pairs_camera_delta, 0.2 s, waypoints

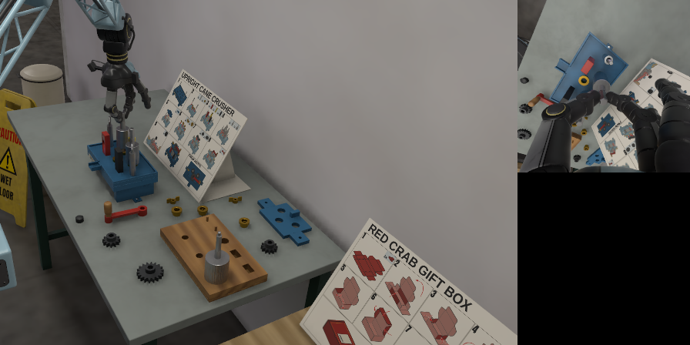R -420 -181 1684, -7 81 58, 40 -51 76, 6, tips 0 -17 175, 30 95 176, 0 13 177, -30 95 176. Base. Camera 973, 10 -85 -52

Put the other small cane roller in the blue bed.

position x=-1 y=+7 z=+3 rotation rx=+0.0 ry=+0.4 rz=+0.2 grip=-6 thumb thumb_x=+0 thumb_y=+23 thumb_z=-11 index index_x=+0 index_y=+1 index_z=+0 middle middle_x=+0 middle_y=-33 middle_z=-20 ring ring_x=+0 ring_y=+0 ring_z=+0 | base forward=+0 left=+0 turn_left=+0.0
